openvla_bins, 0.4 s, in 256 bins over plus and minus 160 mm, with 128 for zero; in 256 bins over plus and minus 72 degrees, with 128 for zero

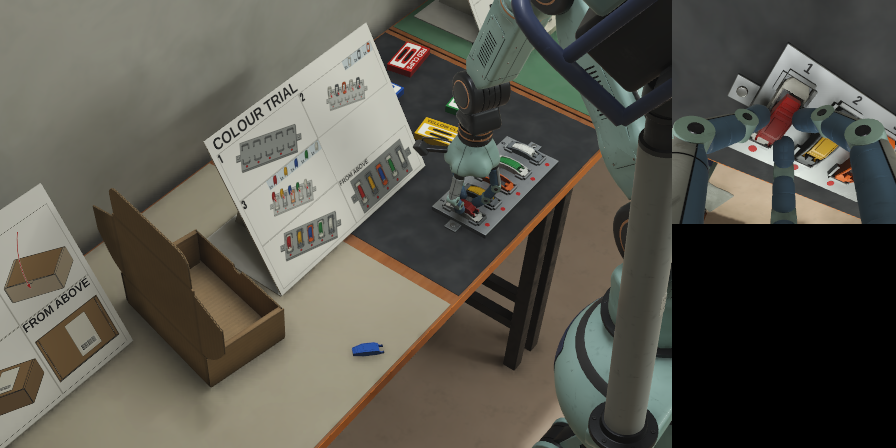R 236 -44 1861, 0 71 71, 60 -56 56, 20, tips 0 -21 147, 14 8 145, -14 8 145. Base. Camera 2131, 0 -70 -71

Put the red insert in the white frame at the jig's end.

128 128 128 128 128 128 45 128 119 131 131 133 129 126 133 129 128 128 128
